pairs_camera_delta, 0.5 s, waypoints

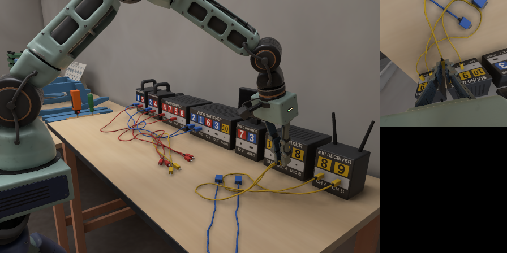R 244 79 810, 26 86 45, -55 -25 80, 11. Base. Camera 415, 0 -95 -30

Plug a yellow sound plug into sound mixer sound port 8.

position x=+25 y=+21 z=+39 rotation rx=+0.5 ry=-4.0 rz=-1.8 grip=-11 | base forward=+0 left=+0 turn_left=+0.0
